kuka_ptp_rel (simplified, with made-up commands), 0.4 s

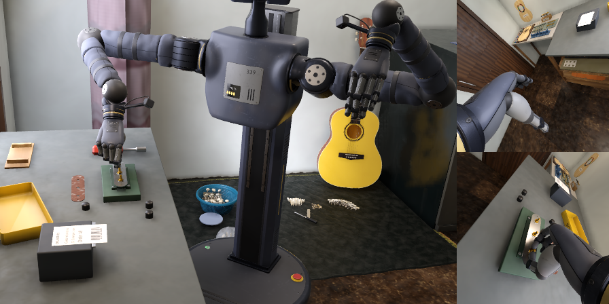R joints 100 76 -117 131 60 -43 36, 435 -239 38, -1 0 -100, 86 51 -1, 2, tips 17 34 106, 18 57 108, 6 45 63, -10 42 56, -22 42 51. L joints 24 92 24 117 97 -99 29, 374 410 346, 0 0 -100, -100 0 0, 96, tips 15 12 123, 21 -106 124, 4 -106 125, -13 -107 122, -28 -104 102. Torso joints 587. Camera 1607 669 740, -83 -39 -40, -45 89 6

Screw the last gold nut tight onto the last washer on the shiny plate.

R: PTP_REL {A1 -7.74, A2 -9.86, A3 7.14, A4 5.87, A5 -16.76, A6 -31.19, A7 51.20}
R: GRIP(0.0)
L: PTP_REL {A1 -0.09, A2 0.17, A3 -0.11, A4 -0.13, A5 0.06, A6 0.21, A7 -0.08}
